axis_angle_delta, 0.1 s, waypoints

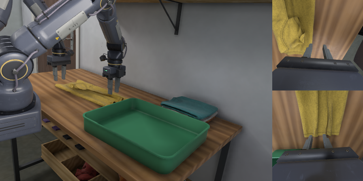R 507 -121 71, 0 0 -100, 98 20 0, 36. L 366 170 79, 0 0 -100, -98 -20 0, 36. Base. Camera -84 -913 392, 65 70 -30, 75 -66 8

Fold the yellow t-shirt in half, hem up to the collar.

right position: -0.4 0.1 0.0; rotation: 0.25 -0.15 -0.96 6.5
left position: 2.2 -1.3 0.5; rotation: -0.01 0.02 1.00 5.8
base: 0.0 0.0 0.0
